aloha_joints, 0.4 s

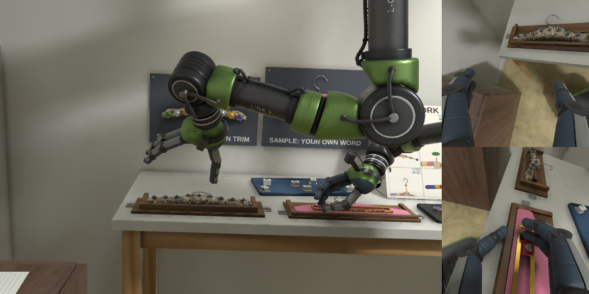R joints -2 -25 97 49 -85 -6, 328 -47 42, 52 60 -60, 85 -45 29, 22, tips 0 -20 145, 12 19 147, -12 20 147. L joints 39 -14 118 36 -112 15, 415 339 169, 65 -2 -76, -45 -82 -36, 126, tips 0 75 145, 12 -74 147, -12 -74 147. Torso joints 773. Base. Camera -402 922 422, 75 -63 -20, -64 -77 4
[0.684, -0.249, 2.053, 0.634, -1.948, 0.254, 1.00, 0.000, 0.075, 0.145, 0.012, -0.074, 0.147, -0.012, -0.074, 0.147, -0.039, -0.433, 1.688, 0.860, -1.478, -0.112, 0.18, 0.000, -0.020, 0.145, 0.012, 0.019, 0.147, -0.012, 0.020, 0.147, 0.773, 0.000, 0.000, 0.000]

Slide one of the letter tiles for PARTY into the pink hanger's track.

[0.684, -0.249, 2.053, 0.634, -1.948, 0.254, 1.00, 0.000, 0.075, 0.145, 0.012, -0.074, 0.147, -0.012, -0.074, 0.147, 0.057, -0.467, 1.706, 0.833, -1.535, -0.184, 0.18, 0.000, -0.019, 0.145, 0.012, 0.020, 0.147, -0.012, 0.019, 0.147, 0.773, 0.000, 0.000, 0.000]
